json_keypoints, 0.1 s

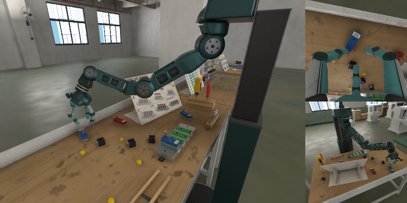R 573 327 101, -2 -1 -100, -40 -92 2, 57, tips 0 -37 152, 31 18 153, -32 19 153. Base. Camera -92 733 493, 49 -78 -38, -85 -53 1
{"arm": {"points": [575.4, 328.1, 221.4, 588.5, 361.9, 100.7, 557.6, 291.5, 102.1], "thumb": [0.0, -36.7, 152.4], "index": [31.4, 18.2, 152.5], "middle": [-32.3, 18.6, 152.7]}, "base": [0.0, 0.0, 0.000]}

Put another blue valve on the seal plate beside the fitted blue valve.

{"arm": {"points": [584.4, 332.8, 205.3, 600.3, 368.0, 85.3, 569.0, 297.8, 85.2], "index": [31.7, 18.0, 152.4], "middle": [-32.3, 18.8, 152.6]}}
